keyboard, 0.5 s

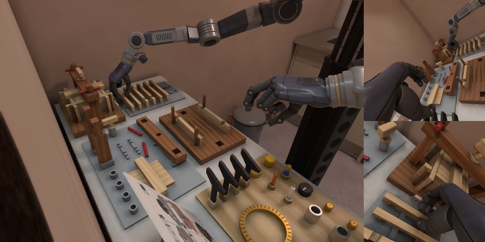R -253 494 862, 7 100 5, -83 8 -55, 16, tips 15 32 125, 23 63 125, 6 63 125, -10 40 66, -21 39 60. L 184 294 431, -43 88 20, 80 47 -37, 46, tips 15 -16 124, 24 -78 125, 6 -78 125, -10 -40 66, -22 -39 60. Base. Camera 549, 0 59 81, 100 0 0

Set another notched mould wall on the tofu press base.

R> f8 x16 thumb 0 8 -2 index 0 -4 -1 middle 0 -5 -2
